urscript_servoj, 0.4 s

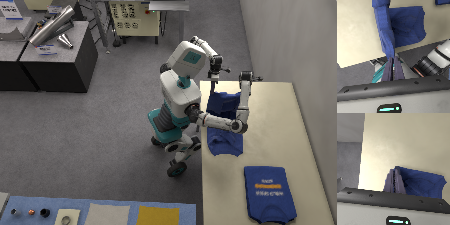R joints 136 55 -88 101 -68 106 -98, 422 -265 1092, 34 7 -94, -48 -85 -23, 4. L joints 133 -4 -74 80 -43 94 65, 224 -135 1084, -10 -18 -98, -52 -83 21, 6. Torso joints 205. Base. Camera -495 -1014 2446, 22 52 -83, 90 -43 -2
servoj([2.3682, 0.9614, -1.5419, 1.7629, -1.1823, 1.8534, -1.7081]) # right
rq_move(246) # right
servoj([2.3288, -0.0765, -1.2931, 1.4012, -0.7550, 1.6384, 1.1431]) # left
rq_move(244) # left
set_torso([0.205])
set_base([0.000, 0.000, 0.0000])

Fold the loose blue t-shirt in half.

servoj([2.3506, 0.9243, -1.5369, 1.7421, -1.1852, 1.8368, -1.7241]) # right
rq_move(253) # right
servoj([2.3282, -0.0508, -1.3007, 1.4230, -0.7546, 1.6343, 1.1680]) # left
rq_move(240) # left
set_base([0.000, 0.000, -0.0341])
